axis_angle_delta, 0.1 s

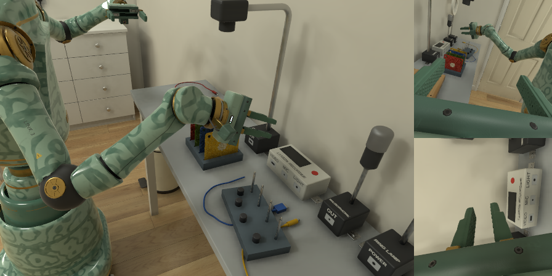R 620 -488 212, 92 -20 -33, -37 -21 -91, 24. L 429 206 329, 7 -100 -7, -100 -7 7, 110. Base. Camera 258 -960 558, 33 76 -55, 92 -38 4

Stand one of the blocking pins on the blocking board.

right position: 0.1 3.3 -3.4; rotation: -0.42 0.78 0.47 23.3
left position: 0.0 0.0 0.0
base: 0.0 0.0 0.0
